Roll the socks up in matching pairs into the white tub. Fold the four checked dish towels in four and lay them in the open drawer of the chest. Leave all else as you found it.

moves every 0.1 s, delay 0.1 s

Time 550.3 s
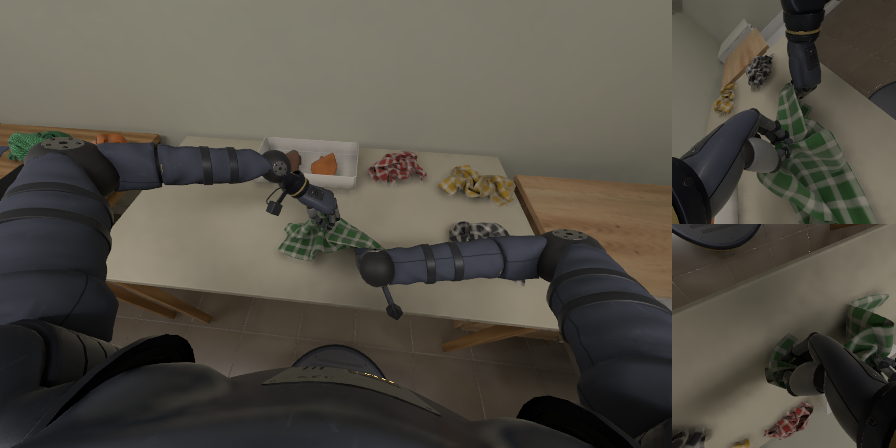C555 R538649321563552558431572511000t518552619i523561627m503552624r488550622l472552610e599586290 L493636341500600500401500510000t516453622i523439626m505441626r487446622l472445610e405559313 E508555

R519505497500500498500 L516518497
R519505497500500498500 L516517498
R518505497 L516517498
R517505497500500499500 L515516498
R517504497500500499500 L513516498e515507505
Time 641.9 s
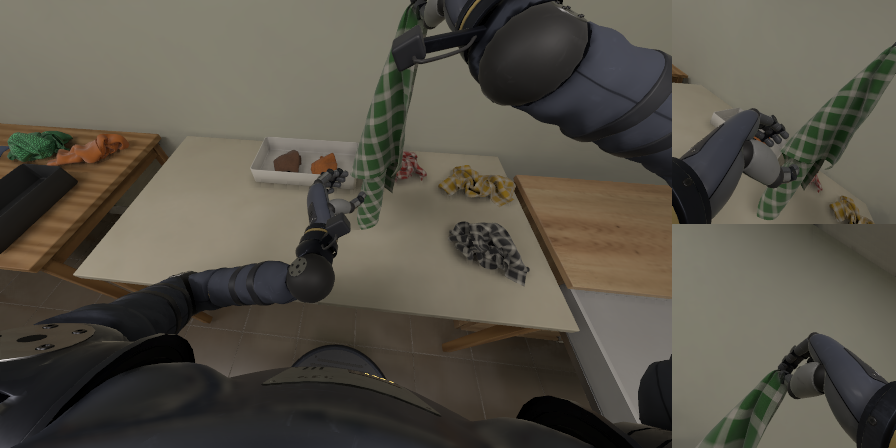C555 R531522361486550585492414550000t512548620i517561625m504559625r487553621l473555609e616543286 L510586333567527569565521427044t515482624i521424625m504424625r488423622l472421609e423617285 E508555

R497500504500503500500e496495504 L508495502496496494500t500499500i500500501m500501500
R498500504500503500500 L508496502496496494500i500501500
R498499503500503500500 L508496502496496495500r500501500l500501500e520502503
R498500503500503500500 L507496502497497495500e517501503
R498500504 L507496502497497495500e517501501
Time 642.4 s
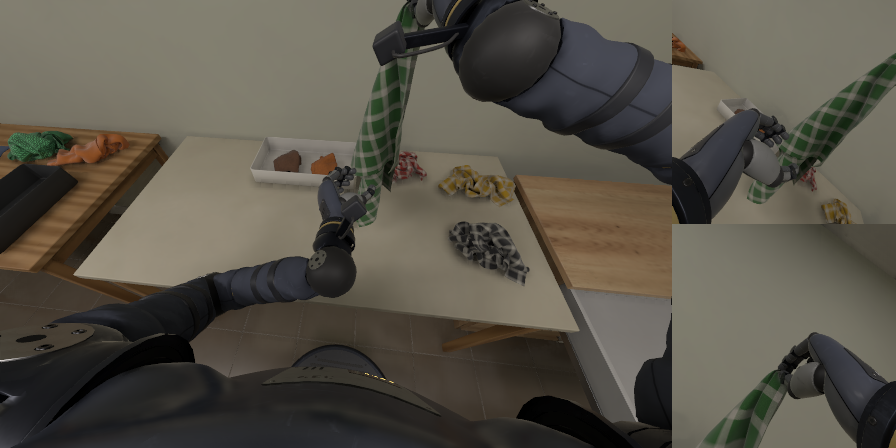C555 R530522364491550586494414550000t512548620i517561625m504559625r487553621l473555609e612541289 L515584334565526571572509431041t515481624i521426625m504425625r488424622l472422609e435620285 E508555

R497500504500502500500 L507497502497497495500e518502500
R498500503500503500500 L506497502497497496500e517501500
L503498501498498498500e510501500
L501499500499499499500
R499499500
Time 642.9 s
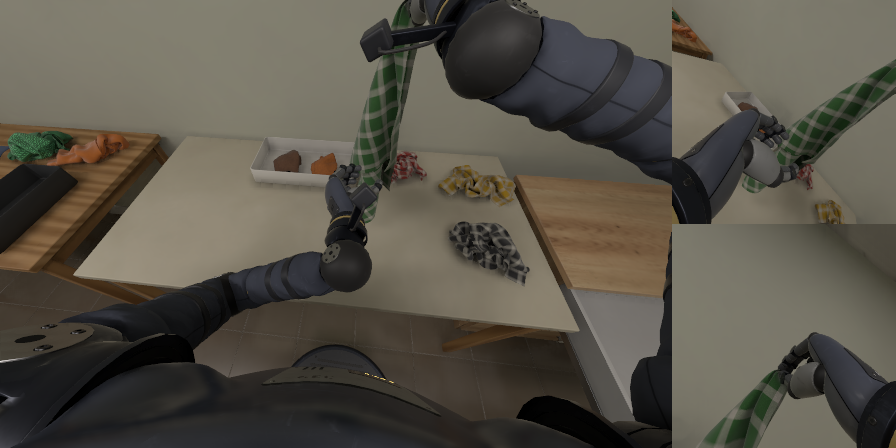C555 R530523365494550586496414550000t512548620i517561625m504559625r487553621l473555609e610541291 L517582335564525573575501434041t515481624i521426625m504425625r488425622l472423609e443621286 E508555

hold
hold
hold
hold
hold
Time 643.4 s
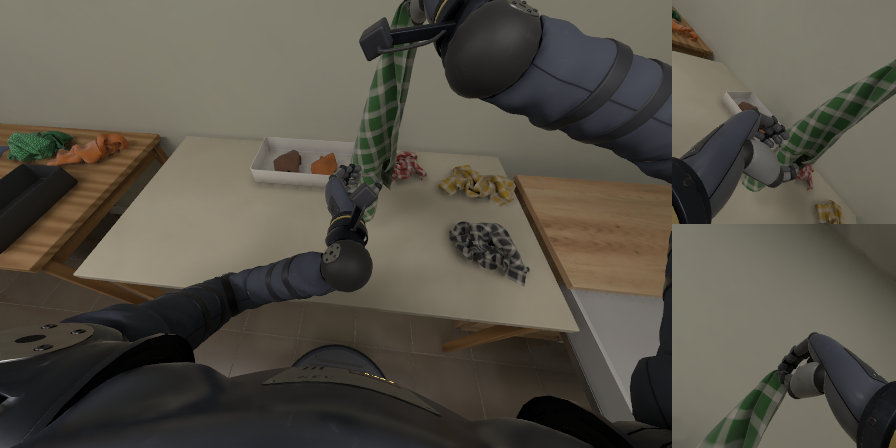C555 R529522365494550586496414550000t512548620i517561625m504559625r487553621l473555609e609541291 L517582335563525573576500435041t515481624i521426625m504425625r488425622l472423609e444621285 E508555

hold
hold
hold
hold
hold
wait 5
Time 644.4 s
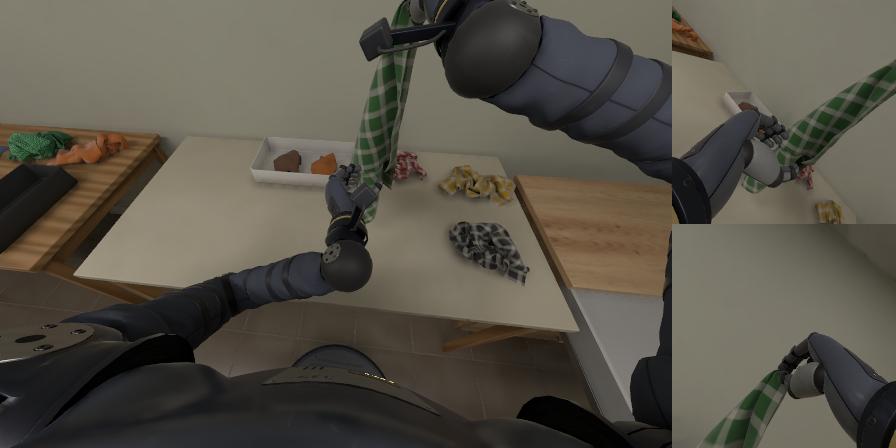C555 R529522365494550586496414550000t512548620i517561625m504559625r487553621l473555609e610541291 L517582335563525573576500434041t515481624i521426625m504425625r488425622l472423609e444621285 E508555

hold
hold
hold
hold
hold
L503500503
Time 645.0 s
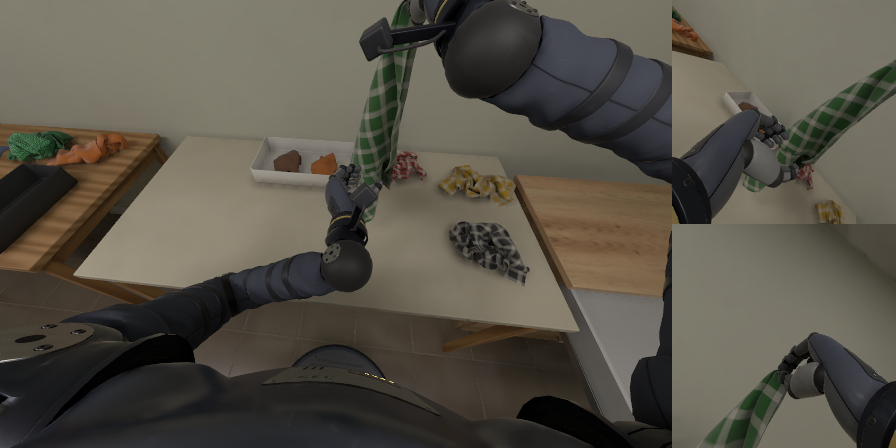C555 R529522365494550586496414550000t512548620i517561625m504559625r487553621l473555609e610541291 L517582335563525573576500434041t515481624i521426625m504425625r488425622l472423609e444621285 E508555

L506500506
L508500507
L509500508
L510500509
L510500510
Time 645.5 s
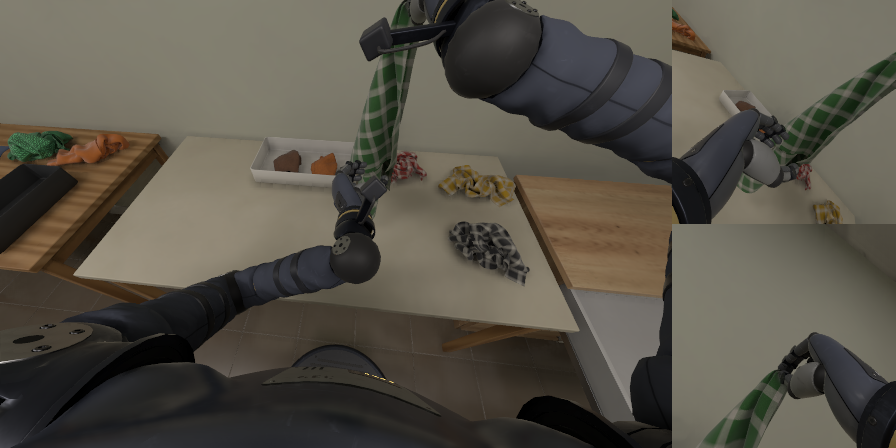C555 R529522365494550586496414550000t512548620i517561625m504559625r487553621l473555609e609541291 L521583339563525573576500435041t515481624i521426625m504425625r488425622l472423609e446620286 E508555

L511500511e506495507
L512501512t500499500r499501500
L512501513m500501500
L512501513r500501500l500501500
L511502512t500495500i500503500m500502500r500501500
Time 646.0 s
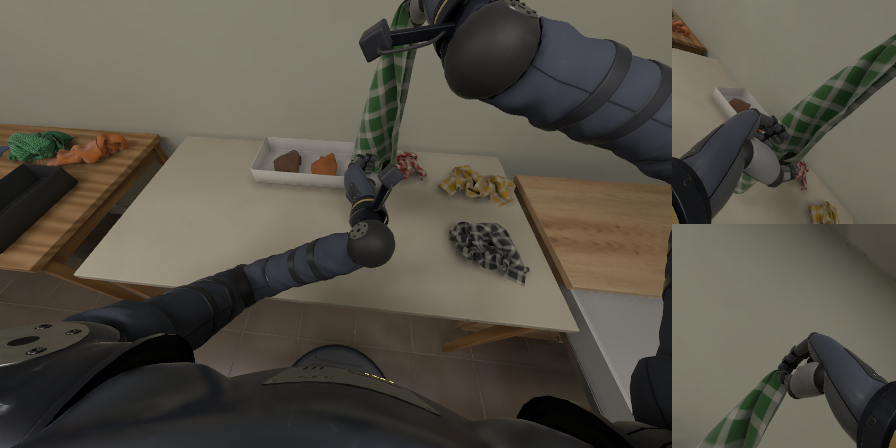C555 R529523365494550586496414550000t512548620i517561625m504559625r487553621l473555609e609541291 L528583346563525573576500435040t515481624i521426625m504426625r487425622l472423609e452618290 E508555

L510503511t500499500i500500501m500501500r500501500l500502500
L509503510t500495499i500503500m500502500
L508503509t500499500i500501500m500501500r500501500
L506504507t500501500i500501499e501497504
L505503506i500499500
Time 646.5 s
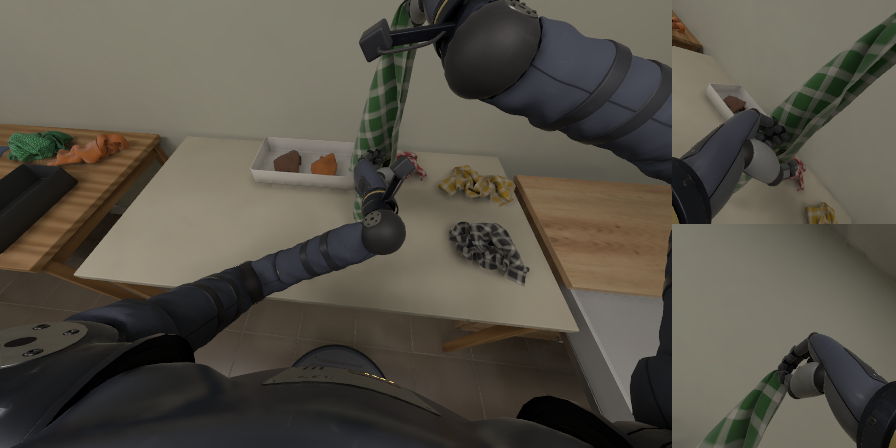C555 R529523365494550586496414550000t512548620i517561625m504559625r487553621l473555609e609541291 L532585351563525573576500435034t515477624i521429625m504428625r487427622l472425609e455617291 E508555

L503501504
L501500501
hold
hold
hold
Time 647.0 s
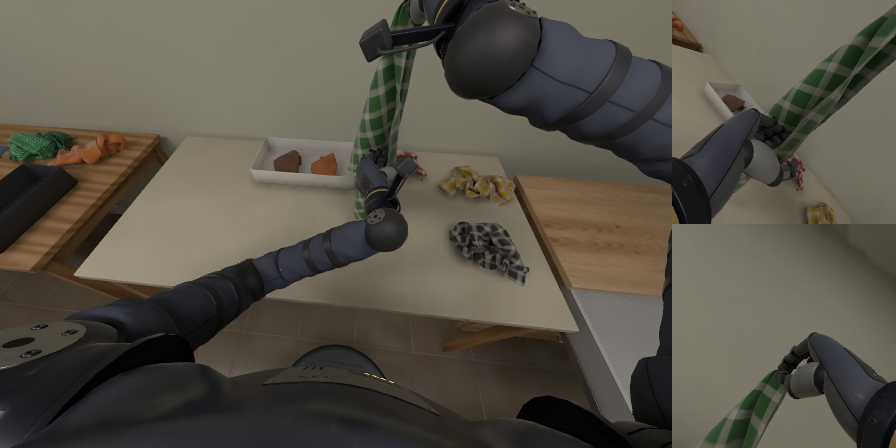C555 R529523365494550586496414550000t512548620i517561625m504559625r487553621l473555609e610541291 L534586352563525573576500434036t515479624i521427625m504428625r487427622l472425609e455616292 E508555

hold
hold
hold
hold
hold
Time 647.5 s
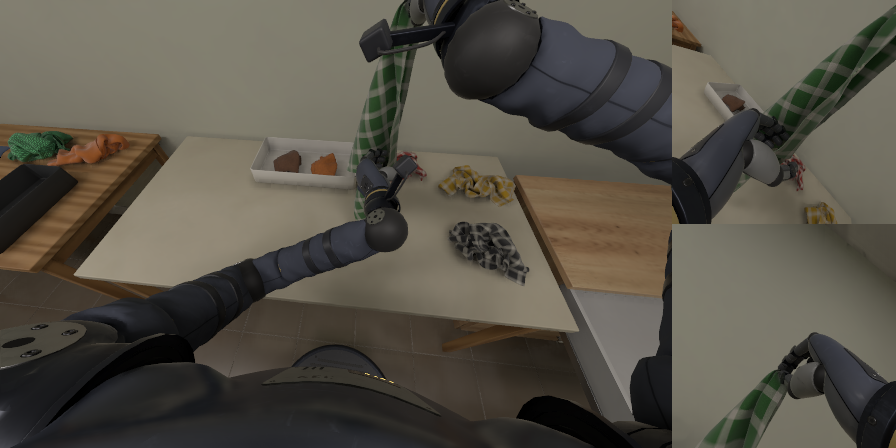C555 R529523365494550586496414550000t512548620i517561625m504559625r487553621l473555609e610541291 L534586352563525573576500434036t515479624i521427625m504428625r487427622l472425609e455616292 E508555

hold
hold
hold
hold
hold
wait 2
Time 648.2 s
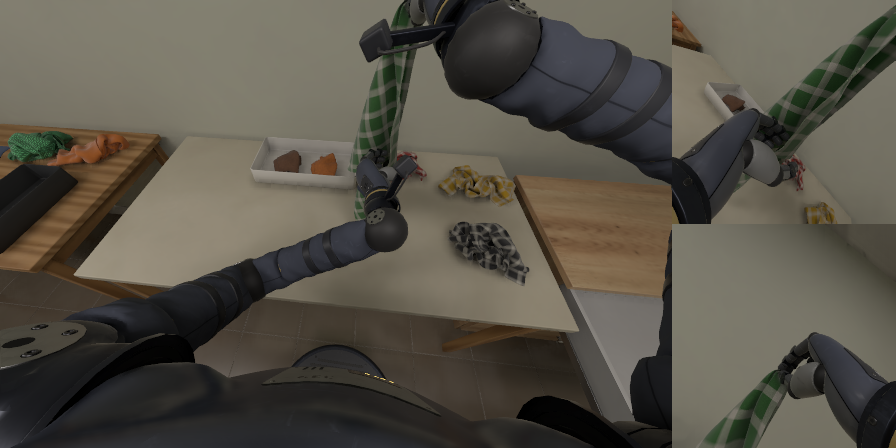C555 R529523365494550586496414550000t512548620i517561625m504559625r487553621l473555609e610541291 L534586352563525573576500434036t515479624i521427625m504428625r487427622l472425609e455616292 E508555

hold
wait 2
Lt500495500i500505500m500505500r500505500l501505500
hold
Li500506500m500505500r500505500l500505500
Lt500496500i500506500m500505500r500506500l500505500
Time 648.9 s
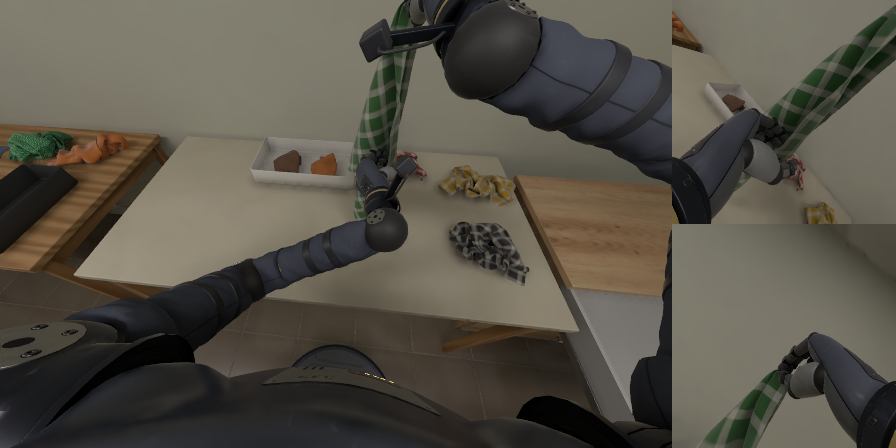C555 R529523365494550586496414550000t512548620i517561625m504559625r487553621l473555609e610541291 L534586352563525573576500434028t515475624i521432626m504432625r487431622l473429609e455616292 E508555

Lt500496500i500506500m500505500r500505500l500505500
Li500506500m500505500r500506500l500505500
Lt500496500i500506500m500505500r500506500l500506500
Lt500496500i500506500m500505500r500506500l500506500
Lt500496500i500506500m500505500r500506500l500506500
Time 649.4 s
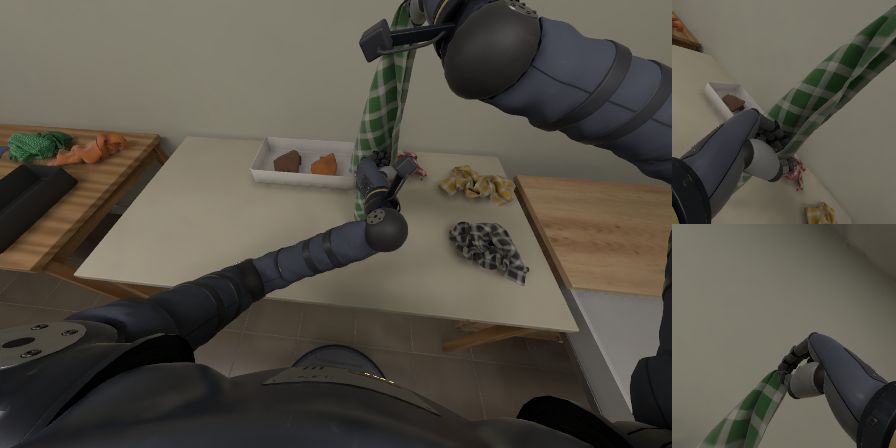C555 R529523365494550586496414550000t512548620i517561625m504559625r487553621l473555609e610541291 L534586352563525573576500434015t515470624i521441626m504439625r487440622l472437609e455616292 E508555

Lt500496500i500506500m500505500r500506500l500506500
Lt500496500i500506500m500505500r500506500l500506500
Lt500496500m500505500r500505500l500505500
Lt500495500i500503499m500505500
Lt499495500i500506498m500505500r500505500l500506500
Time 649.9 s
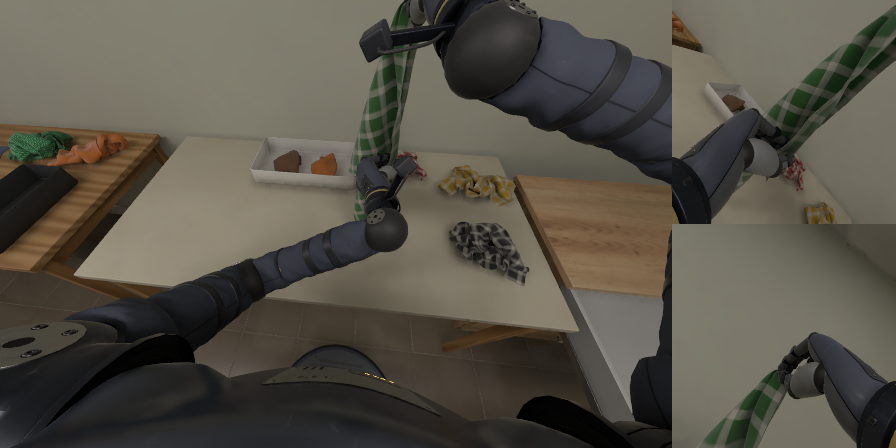C555 R529523365494550586496414550000t512548620i517561625m504559625r487553621l473555609e610541291 L534586352563525573576500434001t516464624i521448626m504447626r487448622l472446610e455616292 E508555

Lt500495500m500506500
Lt500494500
Lt500493499
Lt501484494i498509496m500504497
Lt504469486i497517493m501509495
Lt506457475i497524487m501513492
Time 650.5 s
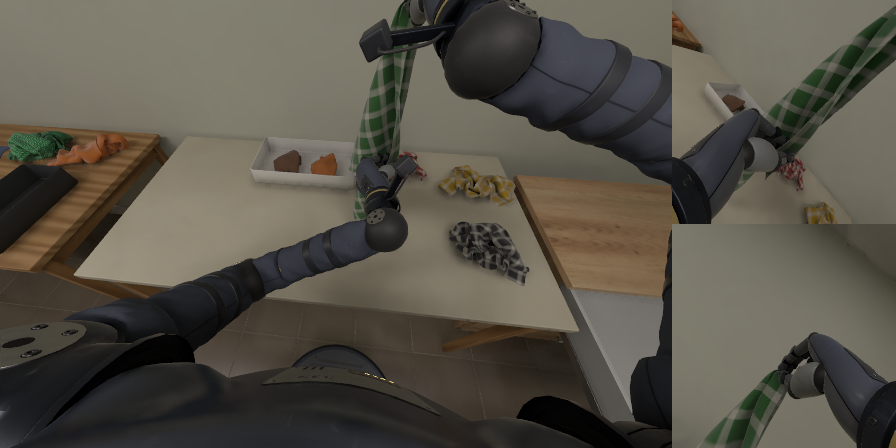C555 R529523365494550586496414550000t512548620i517561625m504559625r487553621l473555609e610541291 L534586352563525573576500434000t515462626i522449626m504452626r487453622l472451610e455616292 E508555

Li497524488
Lt506460477
Lm500513493
Li497524488
hold
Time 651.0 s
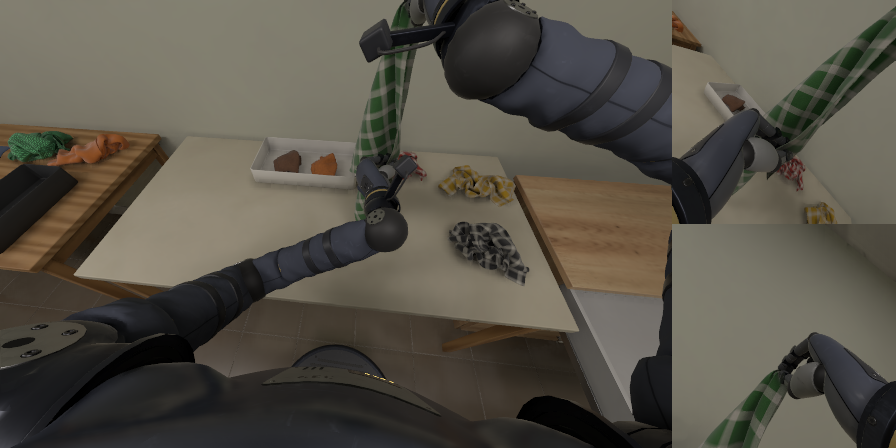C555 R529523365494550586496414550000t512548620i517561625m504559625r487553621l473555609e610541291 L534586352563525573576500434000t514458624i521450626m505452626r487453622l472451610e455616292 E508555

hold
hold
hold
hold
hold
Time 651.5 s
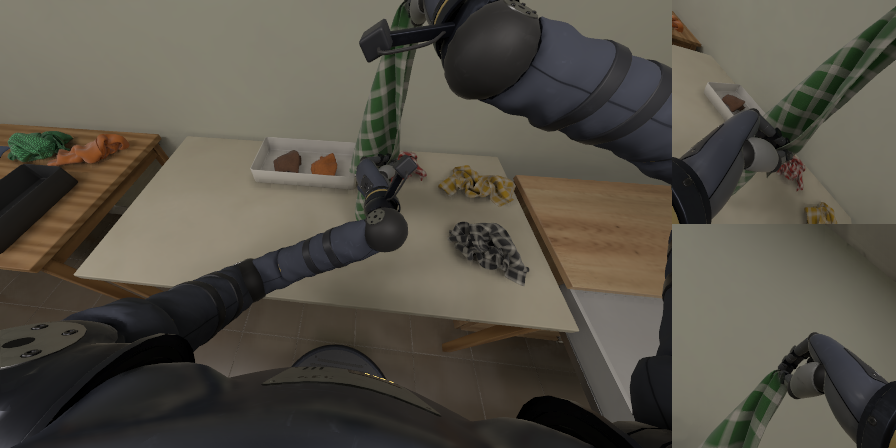C555 R529523365494550586496414550000t512548620i517561625m504559625r487553621l473555609e610541291 L534586352563525573576500434000t514459624i521450626m504452626r487453622l472451610e455616292 E508555

hold
hold
hold
hold
hold
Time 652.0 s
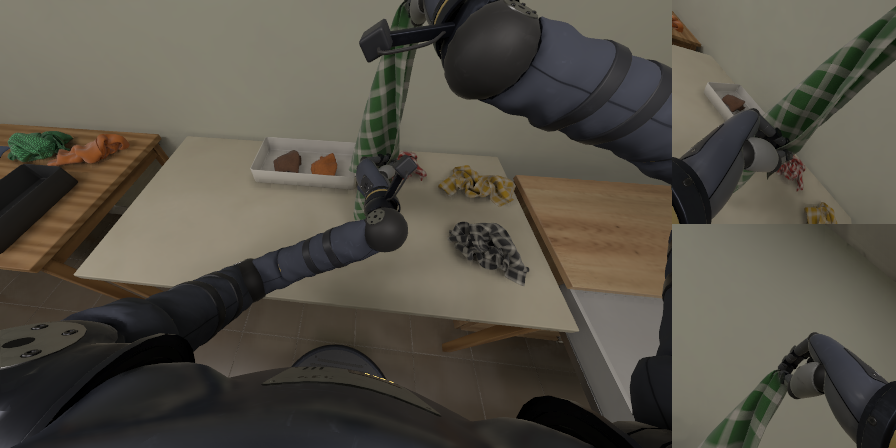C555 R529523365494550586496414550000t512548620i517561625m504559625r487553621l473555609e610541291 L534586352563525573576500434000t514459624i521450626m504452626r487453622l472451610e455616292 E508555

hold
R503500500 L493498502501501503500
R506500500 L486497503501501506500
R507500500499501500500 L482496504501501507500
R507500500 L482496504502502508500
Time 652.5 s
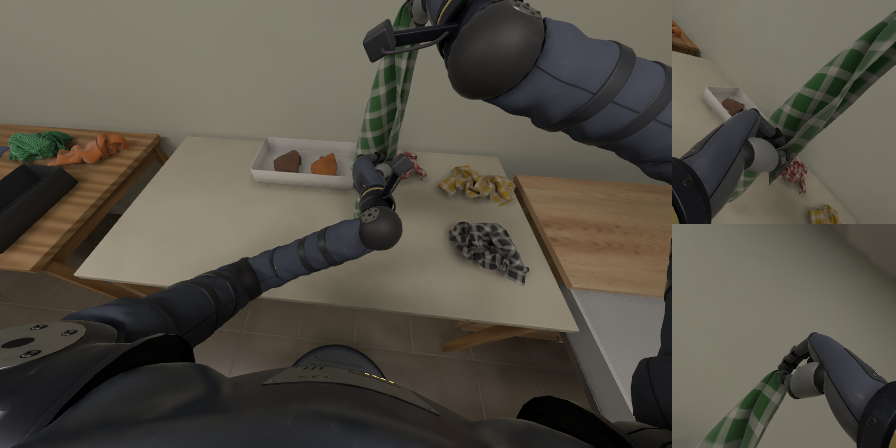C555 R531523365494550586496414550000t512548620i517561625m504559625r487553621l473555609e610541291 L531585353563527573575504434000t514458624i521450626m504452626r487453622l472451610e452616292 E508555

R507500500499501500500 L481495505502502508500e480494509
R507501501498501500500 L481494505501501509500e480493510
R508500501498502500500 L481493505502501510500e481492508
R509500501 L480492506502501510500e479491507
R509500500499501500500 L479491506502502511500e478490508
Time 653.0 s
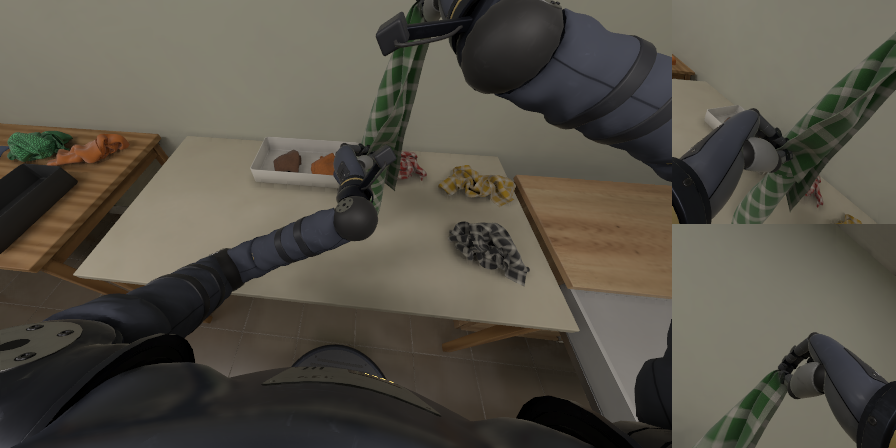C555 R535523366496553585497415553000t512548620i517561625m504559625r487553621l473555609e612541289 L520582355560535572571518432000t514458624i521450626m504452626r487453622l472451610e442613296 E508555

R509500501499502500500 L478489507502502512500e478488509
R509500501499502500500 L478488507502502512500e477486509
R509501502498502500500 L478487508502502513500e477484509
R510501502 L479486508502502514500e478483509
R510500501498502500500 L480484508503502514500e478482509
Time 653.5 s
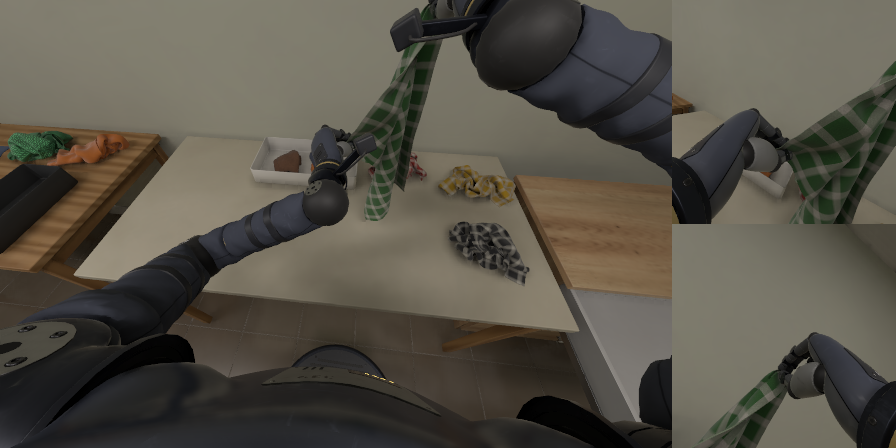C555 R540524366499555584499416555000t512548620i517561625m504559625r487553621l473555609e615541287 L508577359554545571562536431000t514458624i521450626m504452626r487453622l472451610e429606301 E508555

R509501501498502500500 L482484508503502515500e479480510
R508500502498502500500 L483483509503502515500
R508501503498502500500 L484481510503502514500
R508501503 L485480510502502514500
R508501503499502500500 L486479509502502514500
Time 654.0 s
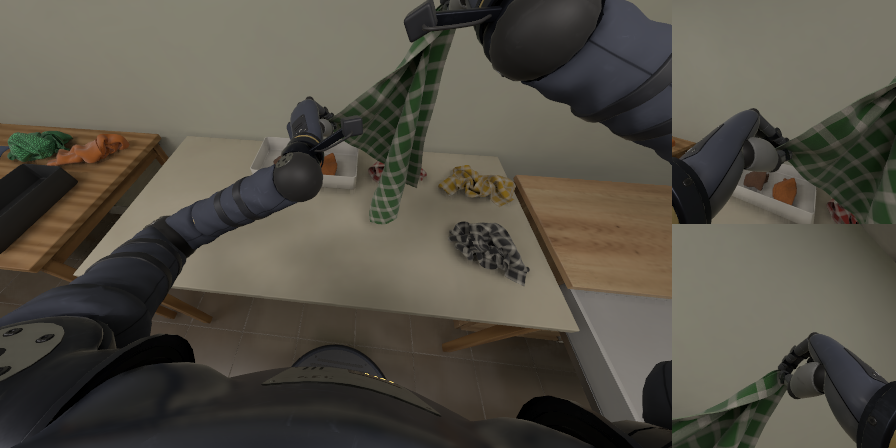C555 R545524368502558582501418558000t512548620i517561625m504559625r487553621l473555609e617541285 L497567365542555572546556431000t514457624i521450626m504451626r487453622l472451610e417593307 E508555

R508501502498502501500 L487477509502502514500
R507501502498502501500 L488475510503502513500e487474508
R507501503498502500500 L488475510503502513500
R506501503 L490475510502502513500
R506501503499501500500 L491474509502502512500
